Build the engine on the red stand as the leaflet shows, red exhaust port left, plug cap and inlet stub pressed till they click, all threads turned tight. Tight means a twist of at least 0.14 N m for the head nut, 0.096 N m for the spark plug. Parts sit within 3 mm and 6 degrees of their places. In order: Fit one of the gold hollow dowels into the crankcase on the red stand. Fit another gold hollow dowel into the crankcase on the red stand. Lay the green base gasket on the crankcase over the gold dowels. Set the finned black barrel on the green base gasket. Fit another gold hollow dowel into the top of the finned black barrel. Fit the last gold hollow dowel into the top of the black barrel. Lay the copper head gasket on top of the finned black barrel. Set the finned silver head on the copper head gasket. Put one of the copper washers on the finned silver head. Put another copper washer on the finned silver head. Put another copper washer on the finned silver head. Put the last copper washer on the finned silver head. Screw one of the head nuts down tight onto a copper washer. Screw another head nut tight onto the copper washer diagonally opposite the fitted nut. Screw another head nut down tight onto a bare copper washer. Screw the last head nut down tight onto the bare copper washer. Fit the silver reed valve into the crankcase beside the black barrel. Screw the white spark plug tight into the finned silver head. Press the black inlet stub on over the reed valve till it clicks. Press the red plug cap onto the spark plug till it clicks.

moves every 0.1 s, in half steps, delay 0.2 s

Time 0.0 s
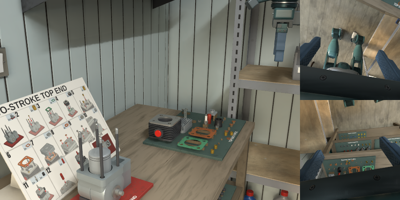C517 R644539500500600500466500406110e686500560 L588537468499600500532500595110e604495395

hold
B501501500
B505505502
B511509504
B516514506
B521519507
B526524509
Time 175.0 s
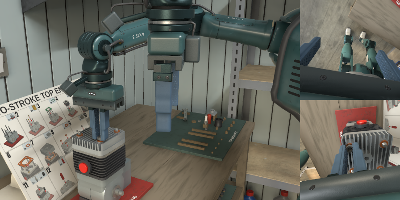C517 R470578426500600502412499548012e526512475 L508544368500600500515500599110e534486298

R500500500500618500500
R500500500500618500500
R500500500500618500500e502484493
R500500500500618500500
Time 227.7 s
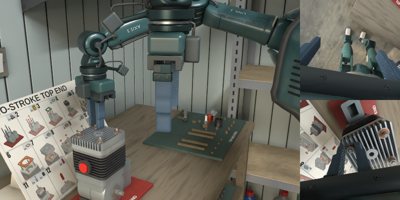C517 R464579449500600500573500431021e529504481 L508544368500600500515500599110e534486298

hold
R500500500500450500500
R500500500500400500500
R500500500500380500500
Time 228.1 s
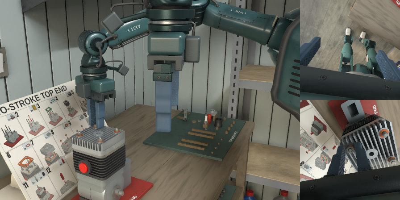C517 R464578449499600500575501434021e530504481 L508544368500600500515500599110e534486298

R499500499500378500500
R500500500500378500500
R500500500500378500500e500508503
R500500500500378500500
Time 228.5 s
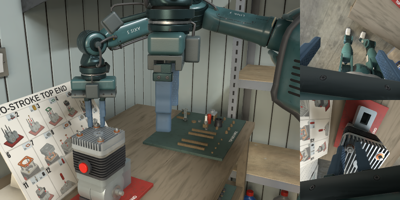C517 R464579449500600500599500515021e529507482 L508544368500600500515500599110e534486298

R501500499500378500500
R500500500500378500500
R500500500499378501500
R500500500499378501500
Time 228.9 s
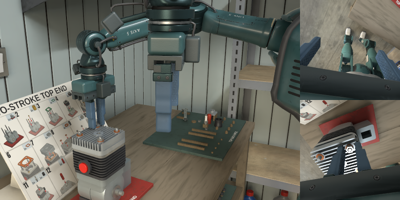C517 R465578449501600501551499586021e529510483 L508544368500600500515500599110e534486298

R500500500501378501500
R500500500501378501500
R500500500500378500500e501506504
R499500501500378500500
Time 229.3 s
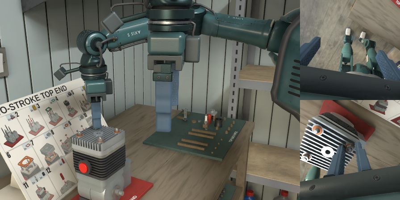C517 R464578449500600502465498594021e529512485 L508544368500600500515500599110e534486298

R499500501500378500500
R500500500500378500500
R500500500501378501500
R499500499500378500500e501502501
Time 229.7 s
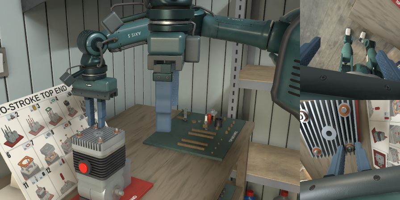C517 R464578449500600502405499531021e529514485 L508544368500600500515500599110e534486298

R499500499500376500500
R499498499500376500500
R500500500501380501500
R500500500501392501500
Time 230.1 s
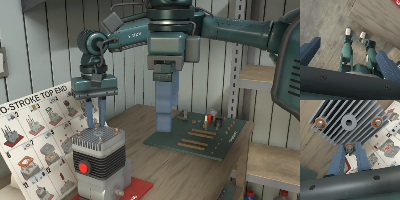C517 R464578449499600501411500455021e529515486 L508544368500600500515500599110e534486298

R500500500500412500479
R500500500500448500500
R501500501500480500500
hold
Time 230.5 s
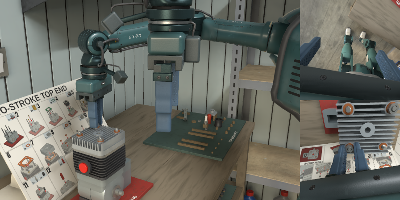C517 R464578449499600501473500404013e529517487 L508544368500600500515500599110e534486298

hold
hold
R500500500500550500500
R500500500500598500500
R500500500499616499500e500486494
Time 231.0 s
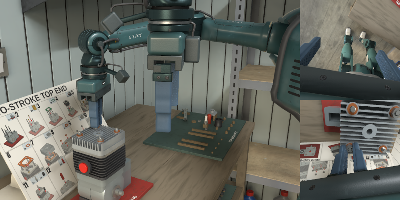C517 R464578449498600501477500403012e529517487 L508544368500600500515500599110e534486298

R500500500499618499500
R500502500500620500500
R500502500500620500500
R500502500500618500500
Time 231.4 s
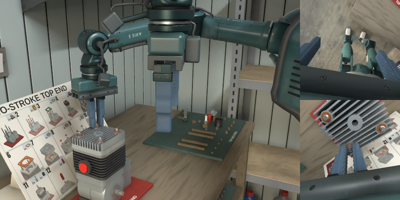C517 R464578449499600501415500447012e529515486 L508544368500600500515500599110e534486298

R499502499500618500500
R499502499500620500500
R499502499500620500500
R499502499499618501500
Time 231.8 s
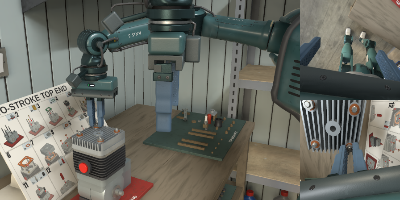C517 R465578449499600502405499530012e529514485 L508544368499600500515500599110e534486298

R499502499499618501500e499488496
R499502499500620500500
R499502499500620500500
R497502500500618500500
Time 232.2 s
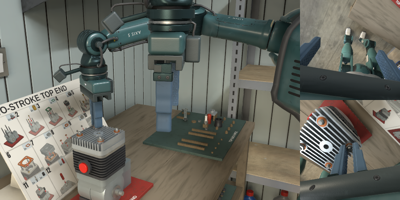C517 R465578449500600502461498592012e529512485 L508544369499600500515500599110e534486298

R497502500499618501500
R499502501499620501500
R499502501500620500500e503484494
R499502501500620500500
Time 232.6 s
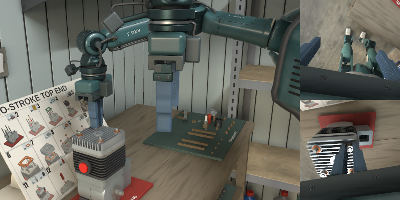C517 R465578449501600501545499589012e529510484 L508544368500600500515500599110e534485298

R499502501500614500500
R499502501500580500500
R500502500500544500500
R500502500500518500500
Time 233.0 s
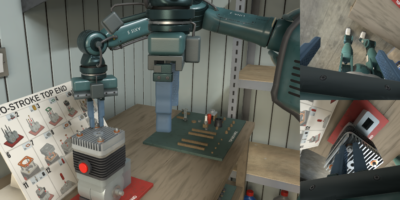C517 R464578449500600500597500525013e529507483 L508544368500600500515500599110e534486298

hold
hold
R500502500499502499510
R500502500499502499507
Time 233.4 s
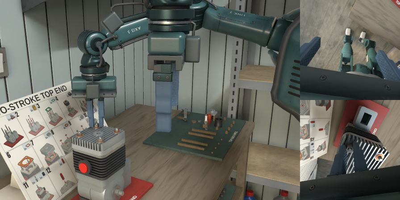C517 R464578449499600500600501506014e529507482 L508544368500600500515500599110e534486298

R500500500500500500500
hold
hold
hold
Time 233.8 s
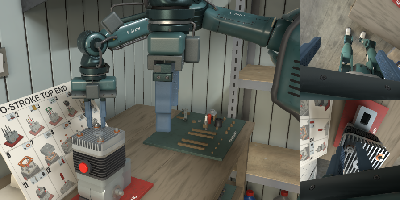C517 R464579449500600500600500505024e529507482 L508544368500600500515500599110e534486298

hold
hold
hold
R500482500
R501462504500498500500
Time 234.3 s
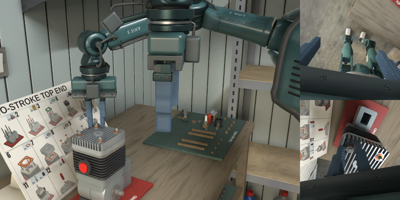C517 R464579449500600500600500505021e529507482 L508544368500600500515500599110e534486298

R514454517500490500500
R529464533500480500500
R547490555500460500500
R560516572500440500500
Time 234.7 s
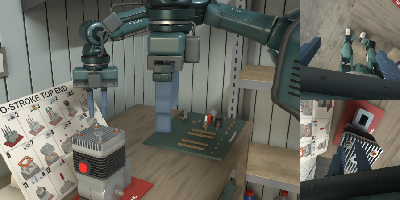C517 R466571451500600500599500510021e531504484 L508544368500600500515500599110e534486298

R572532584500428500500
R574534587500424500500
R577534590500422500500e574510587
R577534590500422500500
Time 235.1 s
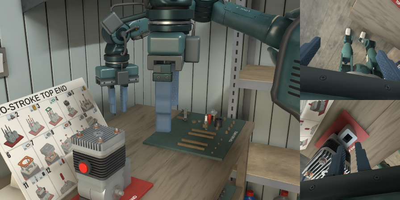C517 R480575467500600500585500552021e541502501 L508544368500600500515500599110e534486298

R577534590500422500500
R576534588500422500500
R576534588500422500500
R576534588500422500500
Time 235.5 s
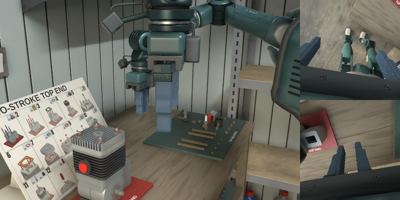C517 R496582486500600500544500590021e557506519 L508544368500600500515500599110e534486298

R576534591500420500500e599546546
R576534591500420500503
R576534591501422501500
R574534590501422501500
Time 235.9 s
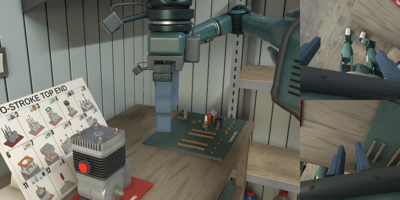C517 R512590505500600499487501599022e577514530 L508544368500600500515500599110e534486298

R576534591503420500500
R576534591503420500500
R576534591503420500500
R574534592501420499500
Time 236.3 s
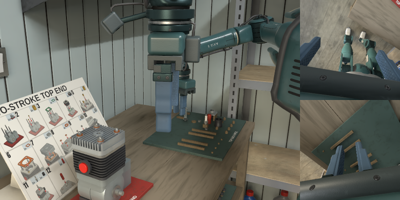C517 R529597524500600500435500576024e598523535 L508544368500600500515500599110e534486298

R574534592501422499500
R576534591503422500500
R573534588501422501500
R567534582503428500500
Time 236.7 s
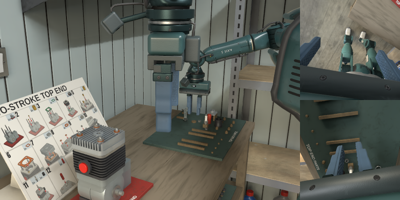C517 R545605544501600500404501529024e615529533 L508544368500600500515500599110e534486298

R554540565503444500500
R537546545501462499500
R519544523500480500500
R505534509
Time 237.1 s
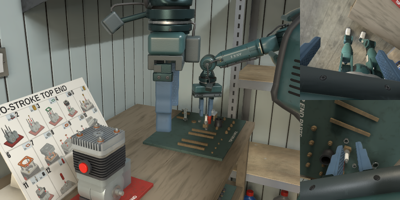C517 R558613559500600501401500484024e623530531 L508544368500600500515500599110e534486298

R500520500
hold
hold
hold
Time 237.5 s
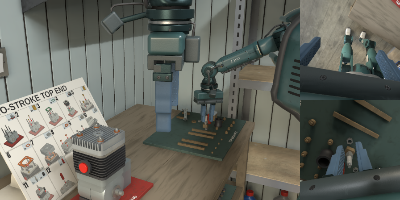C517 R560619561500600501402500478024e620530532 L508544368500600500515500599110e534486298

hold
R500514500e484490507
R500530500
R501536499499500499500
R500530500
R500526500
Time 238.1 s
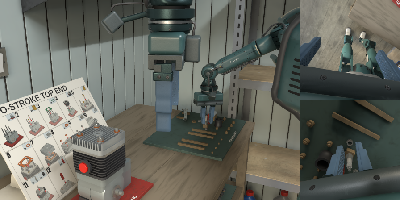C517 R560621561500600501402500478024e618528533 L508544368499600500515500599110e534485298

R499520499
hold
hold
R500500500
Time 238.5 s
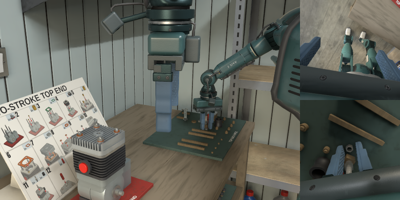C517 R560627561500600500402501478024e614528534 L508544368500600500515500599110e534485298

R500500500500500500476
hold
hold
hold
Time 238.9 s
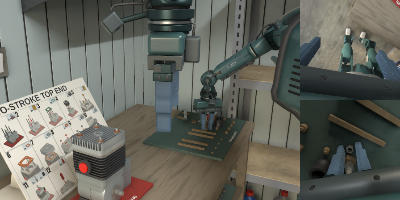C517 R560628561500600501402500478021e613528534 L508544368500600500515500599110e534485298

hold
hold
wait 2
R500482500
R497466497
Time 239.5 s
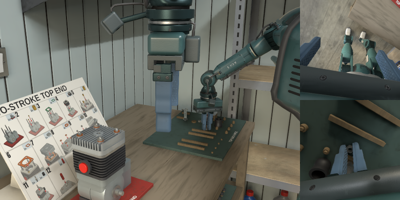C517 R560628561500600501402501478012e613528534 L508544368500600500515500599110e534485298

R485460487500494500500
R468462472500486500500
R450460456500478500500
R438454443500470500500
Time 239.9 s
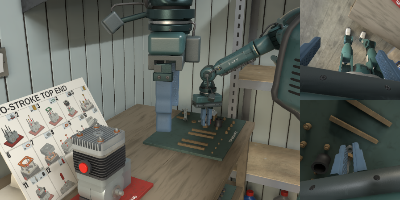C517 R558621559500600501403500475012e617528533 L508544368499600500515500599110e534485298

R430450432500464500500
R424448423500462500500
R423448419500462500500
R424448418500462500500
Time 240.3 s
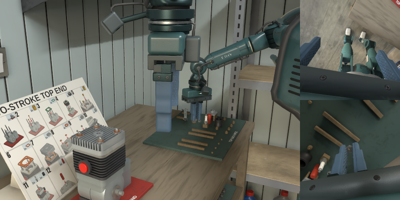C517 R544611547500600501411500454012e613527534 L508544368500600500515500599110e534485298

R429450413500462500500
R429452411500462500500
R432454408500462500500
R433456406500462500500
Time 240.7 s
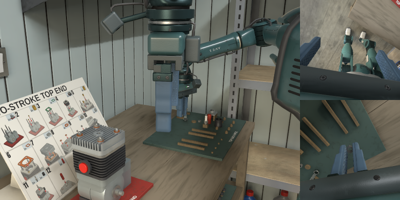C517 R530602531500600501425501434012e602526535 L508544368500600500515500599110e534485298

R436460404500460500500
R439462401497460500500
R442464398497462500500
R443464397500462500500
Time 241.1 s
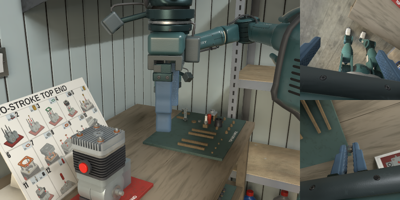C517 R515592511500600502447501415012e585523533 L508544368500600500515500599110e534485298

R445466395500462500500
R446468394499462501500e413480455
R449470394499462501500e414480447
R449470394500462500500e415482440
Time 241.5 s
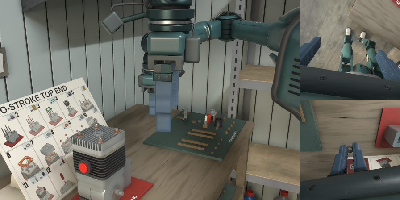C517 R501583486500600501477501403012e567520527 L508544368500600500515500599110e534485298

R446468394500462500500e421482434
R446468394499462501500
R449470397499464501500
R453472404499466501500
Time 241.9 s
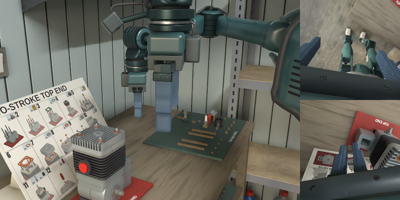C517 R490577463500600501505501400012e548516514 L508544368500600500515500599110e534485298

R458482418500470503500
R468494437501476501500
R481510463500488500500
R492522483
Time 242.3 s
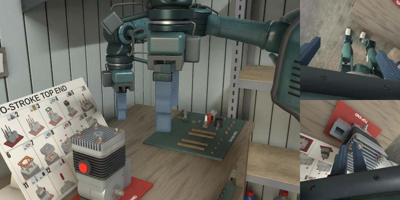C517 R481572446499600500527500404012e535514498 L508544368499600500515500599110e534486298

R497518497
hold
hold
hold
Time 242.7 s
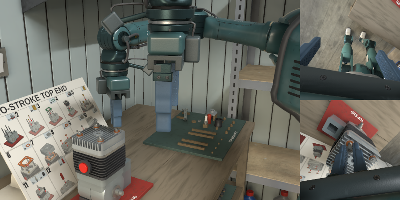C517 R479575441499600500532500405012e532516493 L508544369500600500515500599110e534486298

R501506501
R503512500
R501512499
R500508500
hold
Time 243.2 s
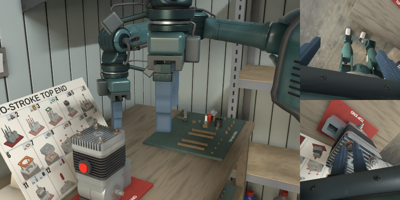C517 R479576441499600500532500405012e532516493 L508544368500600500515500599110e534486298

R500504500
R500506500
R500506500
hold
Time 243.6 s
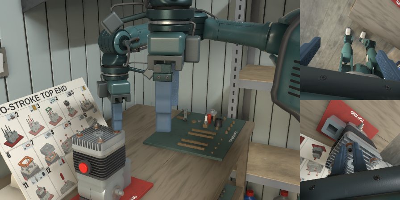C517 R479577441499600500532500405012e532517493 L508544368500600500515500599110e534486298

hold
R500502500500546500500
R500502500500592500500e499488496
R500502500499614499500
R500502500499614499500
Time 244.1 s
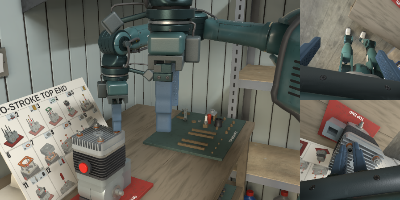C517 R479578441499600501510501400012e532517493 L508544368500600500515500599110e534486298

R500502500501614499500
R500502500501616499500
R500502500500616500500
R500502500500616500500
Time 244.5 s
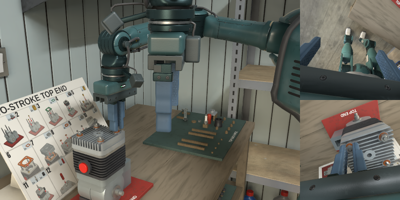C517 R479578441499600501441500419012e532515492 L508544368500600500515500599110e534486298

R500502500500614500500e500490497
R501502501500614500500
R501502501500616500500
R501502501500616500500
